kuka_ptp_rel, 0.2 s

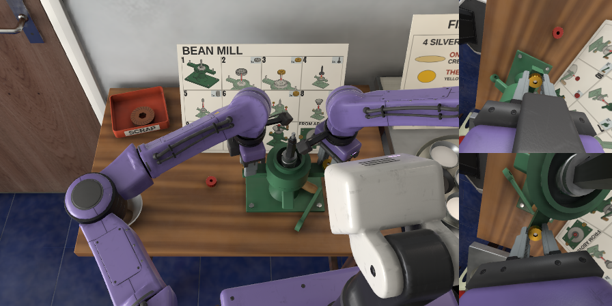R joints 144 28 41 116 -30 -72 139, 432 -129 130, 0 1 -100, 90 45 0, 27. L joints 93 30 96 102 -46 -120 -152, 464 59 130, 0 1 -100, 100 9 0, 27. Torso joints 628. Base. Camera -34 160 979, 54 -6 -84, -16 -99 -3

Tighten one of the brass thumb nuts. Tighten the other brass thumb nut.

R: PTP_REL {A1 -1.18, A2 0.99, A3 1.30, A4 -0.17, A5 -0.77, A6 -1.50, A7 -4.78}
R: GRIP(0.0)
L: PTP_REL {A1 1.11, A2 0.00, A3 -1.21, A4 -0.26, A5 0.43, A6 1.13, A7 5.33}
L: GRIP(0.3)
